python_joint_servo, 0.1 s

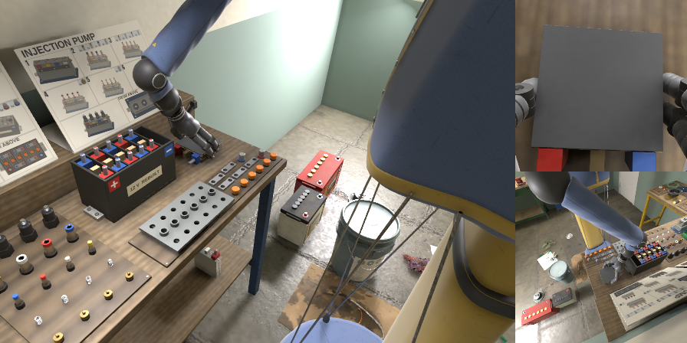R joints 86 11 -133 80 -75 -2 -10, 746 -207 848, -9 -49 -87, -99 15 2, 113, tips 0 -69 177, 15 67 178, -15 67 178. Torso joints 916. Base. Camera 167 704 1565, 28 -74 -61, -91 -41 9
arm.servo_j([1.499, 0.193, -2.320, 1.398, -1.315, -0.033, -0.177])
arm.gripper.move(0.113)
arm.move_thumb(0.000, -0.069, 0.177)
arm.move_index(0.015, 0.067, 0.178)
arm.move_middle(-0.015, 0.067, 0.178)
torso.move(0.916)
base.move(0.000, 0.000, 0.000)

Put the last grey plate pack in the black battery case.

arm.servo_j([1.505, 0.195, -2.318, 1.406, -1.319, -0.040, -0.169])
arm.gripper.move(0.098)
arm.move_thumb(0.000, -0.034, 0.176)
arm.move_index(0.015, 0.033, 0.176)
arm.move_middle(-0.015, 0.037, 0.177)
